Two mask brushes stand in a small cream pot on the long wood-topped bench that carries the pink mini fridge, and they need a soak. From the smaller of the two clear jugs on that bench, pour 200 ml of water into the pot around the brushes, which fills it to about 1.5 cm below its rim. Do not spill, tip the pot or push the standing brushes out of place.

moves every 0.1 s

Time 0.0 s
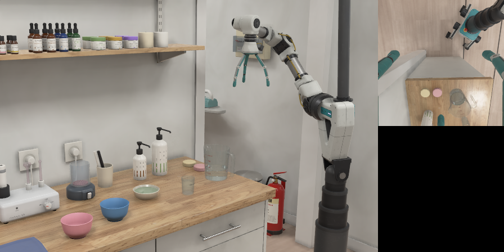C513 R572584842500600500515500401175t500404700i583548700m417548700e624540908

R502499499
B500502500
B501508500
B502517500
B502526500
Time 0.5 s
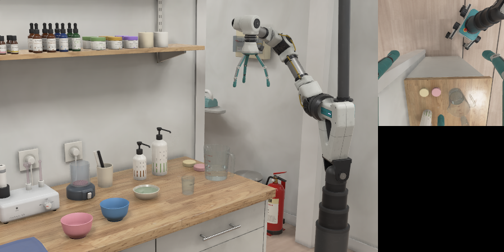C513 R572584839500600499515499401175t500404700i583548700m417548700e625539905

B503534500
B504542500
B505549500
B505555500
B506560500
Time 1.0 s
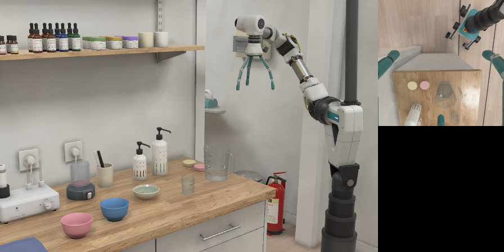C513 R574584813500600500515500401175t500404700i583548700m417548700e626539881

B506564500
B506568501
B506571501
B507574500
B507575500
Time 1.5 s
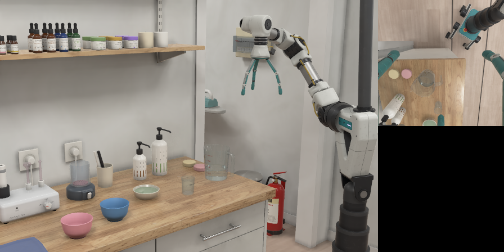C513 R576584777500600500516500401175t500404700i583548700m417548700e628539846

B507574500
B507572500
R501499501 B507570500
B506567501
B506562501
